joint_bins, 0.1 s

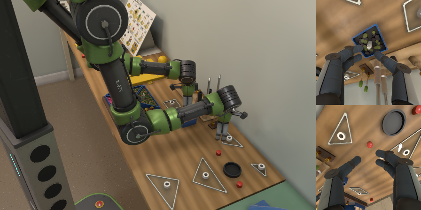R joints 21 4 94 32 -76 122, 517 -335 912, -3 -2 -100, -82 -58 3, 32, tips 0 -25 146, 12 24 147, -12 24 146. L joints -38 31 50 -34 -71 -95, 570 -107 878, -5 -12 -99, 79 60 -11, 26, tips 0 22 145, 12 -21 146, -12 -21 146. Torso joints 758. Base. Camera -276 -827 1774, 53 58 -62, 74 -67 0

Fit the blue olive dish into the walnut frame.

129 129 127 131 124 122 67 128 126 128 128 130 128 128 130 127 128 129 124 127 130 129 50 128 128 128 128 130 128 128 129 128 128 128 128 128
